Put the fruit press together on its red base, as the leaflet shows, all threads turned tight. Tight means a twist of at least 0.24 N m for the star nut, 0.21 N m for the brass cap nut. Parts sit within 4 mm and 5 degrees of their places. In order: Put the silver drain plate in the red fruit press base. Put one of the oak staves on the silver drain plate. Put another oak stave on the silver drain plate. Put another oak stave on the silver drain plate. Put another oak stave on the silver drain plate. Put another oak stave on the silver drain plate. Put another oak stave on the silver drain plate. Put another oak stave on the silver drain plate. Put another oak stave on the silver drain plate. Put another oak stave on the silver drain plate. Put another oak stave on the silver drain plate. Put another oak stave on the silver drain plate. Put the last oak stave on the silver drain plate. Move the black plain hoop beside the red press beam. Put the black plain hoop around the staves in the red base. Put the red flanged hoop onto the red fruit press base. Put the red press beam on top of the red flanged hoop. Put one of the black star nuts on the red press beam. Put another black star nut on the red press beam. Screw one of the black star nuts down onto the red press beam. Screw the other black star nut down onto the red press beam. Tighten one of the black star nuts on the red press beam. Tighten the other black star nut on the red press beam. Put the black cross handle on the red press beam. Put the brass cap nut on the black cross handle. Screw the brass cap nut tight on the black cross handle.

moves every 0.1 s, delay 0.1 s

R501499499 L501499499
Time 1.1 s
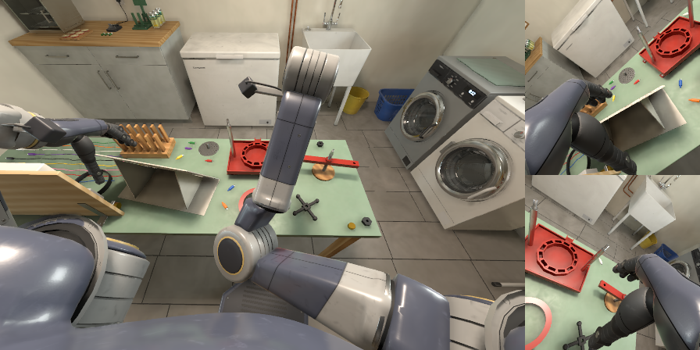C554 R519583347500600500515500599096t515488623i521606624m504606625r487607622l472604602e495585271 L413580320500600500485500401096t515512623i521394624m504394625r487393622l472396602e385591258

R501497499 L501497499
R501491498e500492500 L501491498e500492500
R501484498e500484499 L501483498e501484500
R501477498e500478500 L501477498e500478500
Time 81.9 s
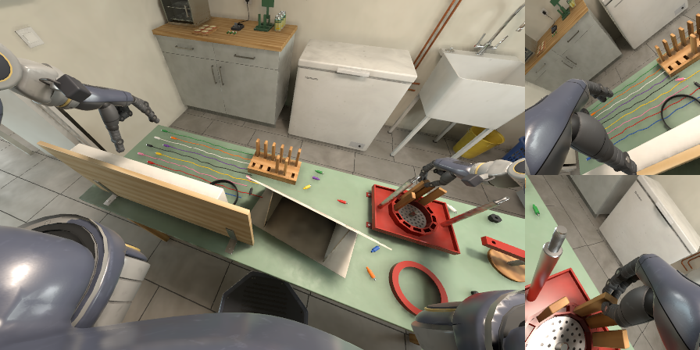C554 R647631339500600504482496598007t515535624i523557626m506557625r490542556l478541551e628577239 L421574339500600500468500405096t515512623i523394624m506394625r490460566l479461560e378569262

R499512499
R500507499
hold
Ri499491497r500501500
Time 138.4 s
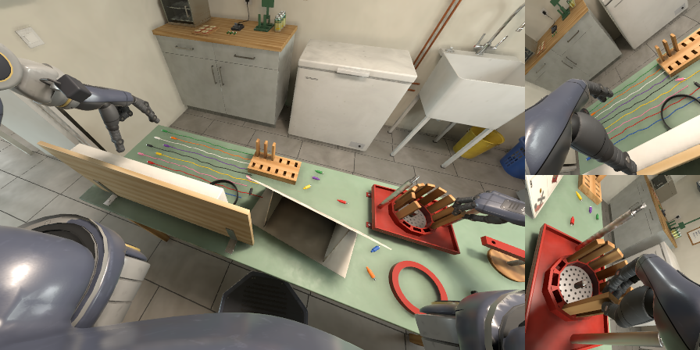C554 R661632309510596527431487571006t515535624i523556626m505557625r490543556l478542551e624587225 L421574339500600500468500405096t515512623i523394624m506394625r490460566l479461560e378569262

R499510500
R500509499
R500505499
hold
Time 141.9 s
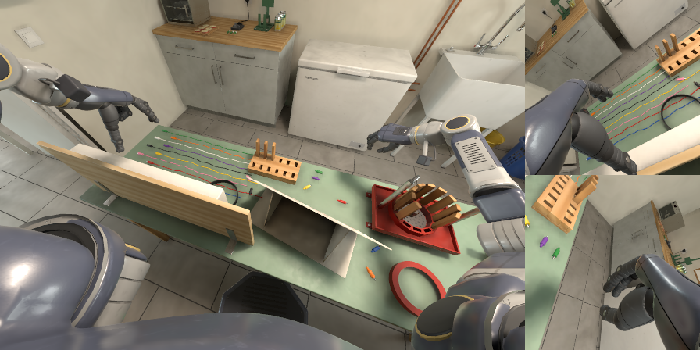C554 R611625377507594533417487554019t515530625i524564626m506564626r490540566l478539560e618581271 L421574339500600500468500405096t515512623i523394624m506394625r490460566l479461560e378569262

R449503527502496499500
R447504521501496499500
R446504517501496499500e483502520
R445505512502496500500e485502516
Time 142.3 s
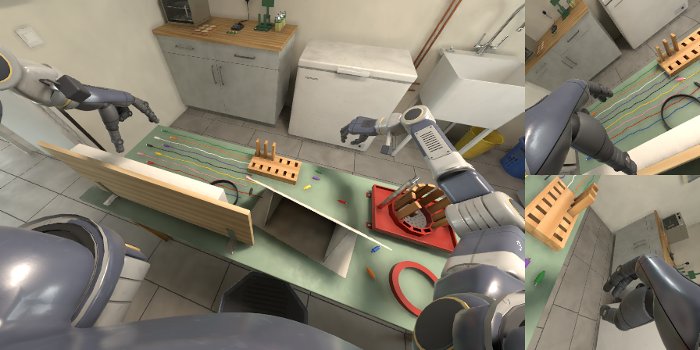C554 R588627388507593535414488549019t515530625i524564626m506564626r490540566l478539560e610581283 L421574339500600500468500405096t515512623i523394624m506394625r490460566l479461560e378569262

R444506508502496500500e485503514
R443506506502496499500e483504515
R443506506502495499500e481503516
R443506505502496500500e479503517
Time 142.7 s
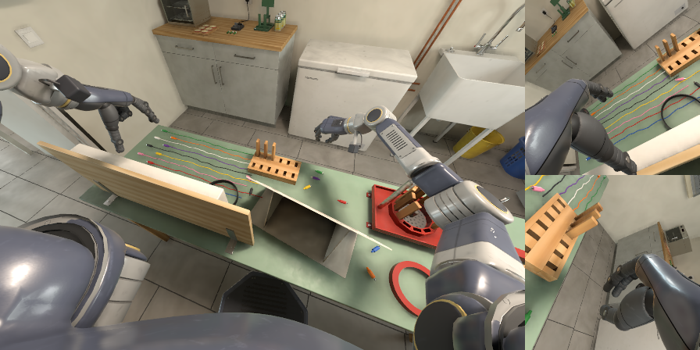C554 R563630393505593537411488543019t515530625i524564626m506564626r490540566l478539560e604582289 L421574339500600500468500405096t515512623i523394624m506394625r490460566l479461560e378569262

R443506505501496500500e476501518
R443506505501496500500e473500519
R444506505502496500500e470500519
R444506505502496500500
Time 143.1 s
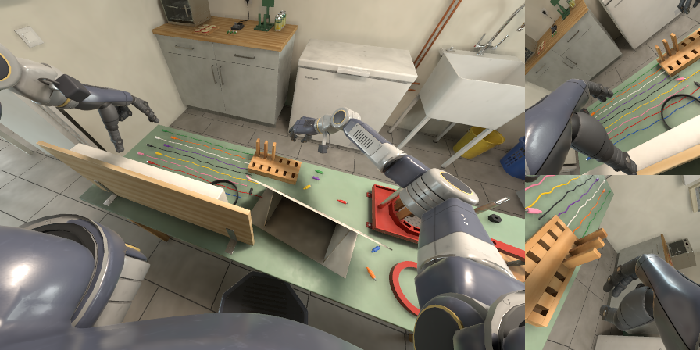C554 R538633396503592539408488537019t515530625i524564626m506564626r490540566l478539560e594582297 L421574339500600500468500405096t515512623i523394624m506394625r490460566l479461560e378568262

R447507504502496499500
R458509503
R473510502501498500500
R488507500
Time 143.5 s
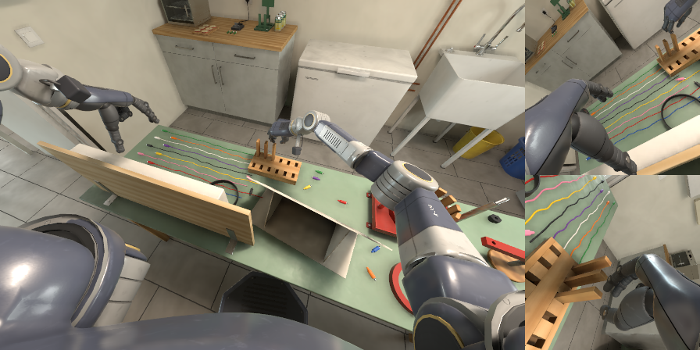C554 R517637398502591541406488533019t515530625i524564626m506564626r490540566l478539560e580583303 L422575339500600500468500405096t515512623i523394624m506394625r490460566l479461560e378569261

hold
hold
hold
hold
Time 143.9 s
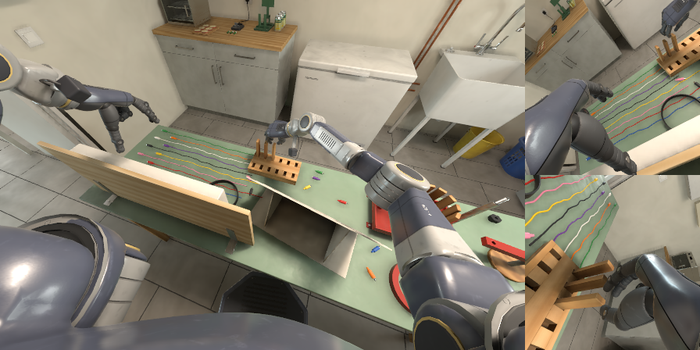C554 R515638398502591541406488532019t515530625i524564626m506564626r490540566l478539560e576584304 L422575339500600500468500405096t515512623i523394624m506394625r490460566l479461560e378569262

hold
hold
R501499498
hold
hold
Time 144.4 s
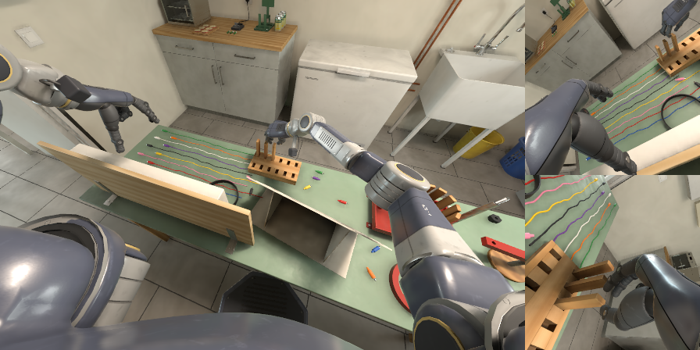C554 R515638398502591541406488532019t515530625i524564626m506564626r490540566l478539560e577584304 L422575339500600500468500405096t515512623i523394624m506394625r490460566l479461560e378569261

hold
R501505499499500500500
R501512499
R501514498499499500500
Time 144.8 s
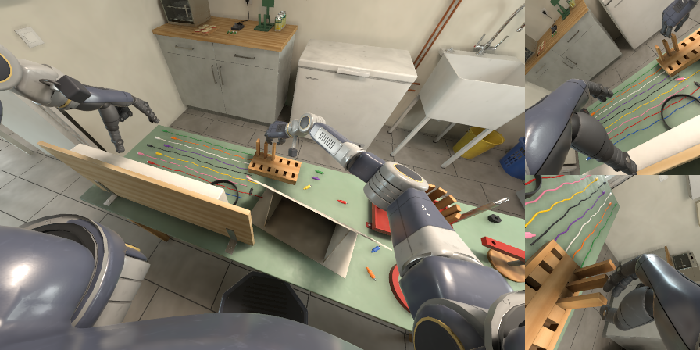C554 R515640398502592540406488532019t515530625i524564626m506564626r490540566l478539560e576585304 L422575339500600500468500405096t515512623i523394624m506394625r490460566l479461560e378569262

R500511498t500505500i500494500m500495500
R500506499500500500500i500493500m500494500
Rt500505500i500492500m500494500
R501499498t500505499i499492499m500494499
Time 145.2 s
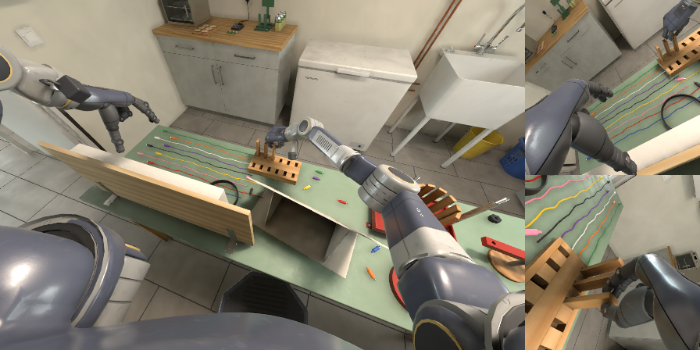C554 R515644398502592540406488531011t515533625i524558626m506560626r490540566l478539560e573587304 L422575339500600500468500405096t515512623i523394624m506394625r490460566l479461560e378569261

Rt500502499i499497499m500499499
Rt501512496i498494497m500496497r500500499l501500499
Rt502522492i498490496m500492496r500500497l501500497
Rt503527489i497487495m499489495
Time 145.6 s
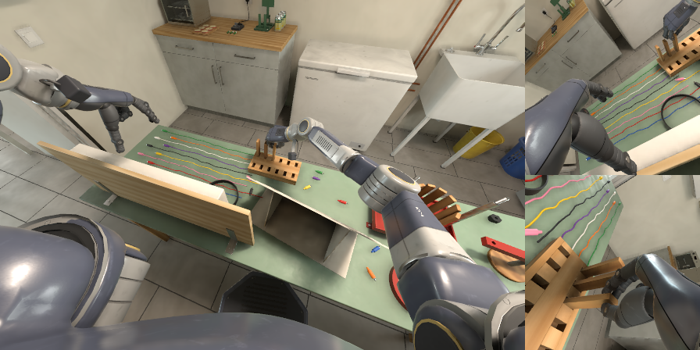C554 R515644398502592540406488531008t515534624i524556626m506558625r490540565l479539559e574587304 L422575339500600500468500405096t515512623i523394624m506394625r490460566l479461560e378569261

Rm499489495r500500497l501500497
Ri497486494r500500497l501501497
R501496499m500488495
R501483499r500500497l500500498e506489503
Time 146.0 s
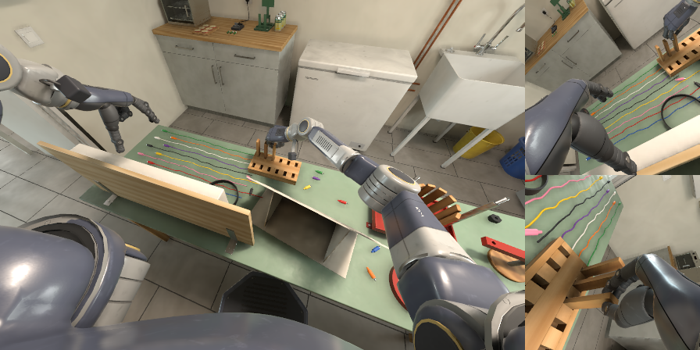C554 R515644398502592540406488531006t515535624i524556626m506558625r490540561l479539555e574587304 L422575339500600500468500405096t515512623i523394624m506394625r490460566l479461560e378569261

R502468497500501500500l500500498
R509456490500505500500r500501497l500500498
R518452481500510500500
R528461471500515500500r500501498l500501498e548469485
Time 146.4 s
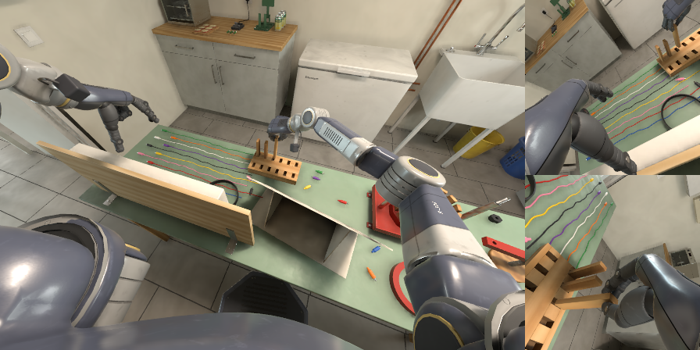C554 R518629395504592540407488536006t515535624i524556626m507557625r490540558l479540553e581580304 L422574338500600500468500405096t515512623i523394624m506394625r490460566l479461560e378568261

R535475463500520500500
R539484458500522500500
R539487457499523501500t504525490r499501499l500501499
R540488458499524501500
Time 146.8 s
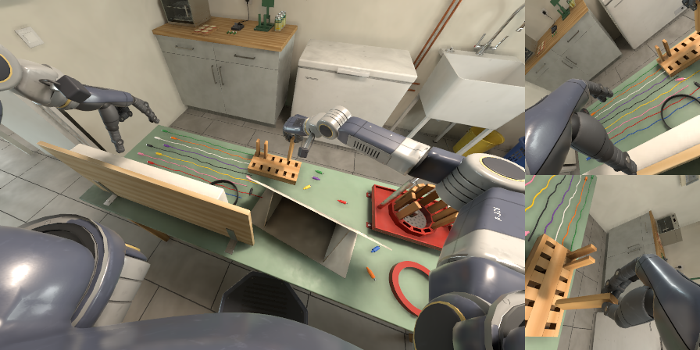C554 R533619380516591538422488561006t515535624i524556626m507557625r490541557l478541551e602568295 L422575339500600500468500405096t515512623i523394624m506394625r490460566l479461560e378569262

R540488459499524500500
R541488460499524500500i497487495r500502499
R542488460500524500500e520501472
R544488462500524499500e518498473
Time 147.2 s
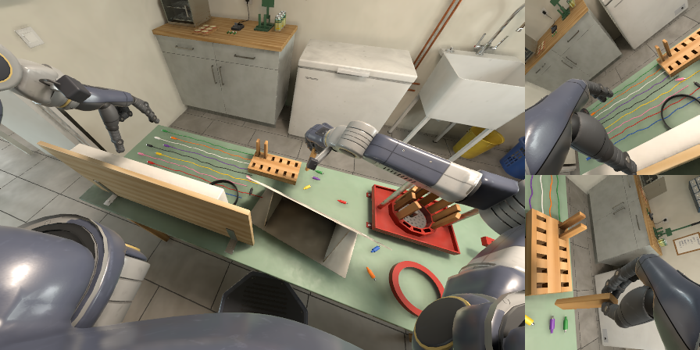C554 R551614362527592530449488585006t515535624i524556626m507557625r490543556l478541551e615568281 L421575339500600500468500405096t515512623i523394624m506394625r490460566l479461560e378569262

R545488463499524499500e517495473
R546488465499524500500e514496473
R547488466499524500500e513496472
R548488468499524500500e512493472
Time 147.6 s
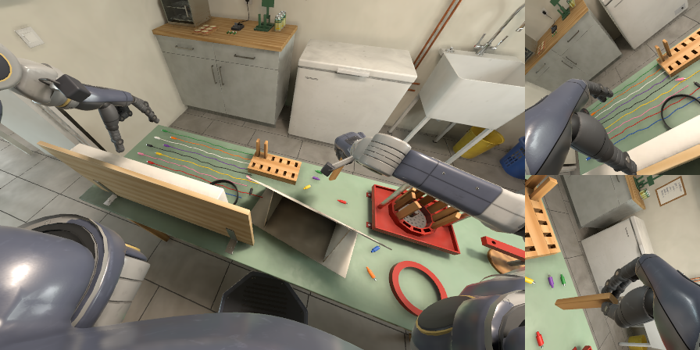C554 R571609346535592519481487597006t515535624i525556626m507557625r490543555l478541550e623567268 L421574339500600500468500405096t515512623i523394624m506394625r490460566l479461560e378569262

R550488469499524499500e510494472
R551488471499524499500e508493473
R552488472499524500500e507495471
R552488474499524500500e506494472
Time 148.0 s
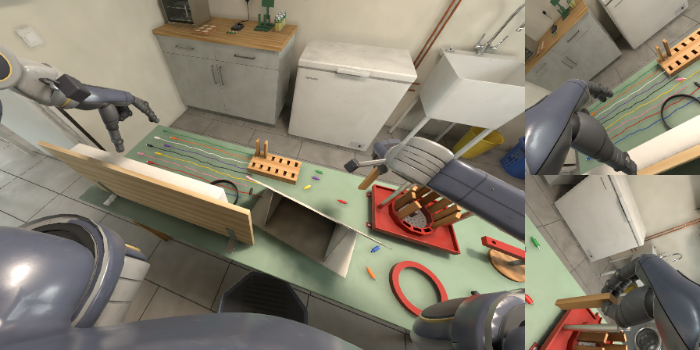C554 R593604332540592505517488598006t515535624i525556626m507557625r490543555l478541550e628564255 L421574339500600500468500405096t515512623i523394624m506394625r490460566l479461560e378568262

R553488475499524500500e504494474
R553489475499524499500e503494476
R553489474500524499500t505526490m498488494e502494476
R553492474500523500500e500496477
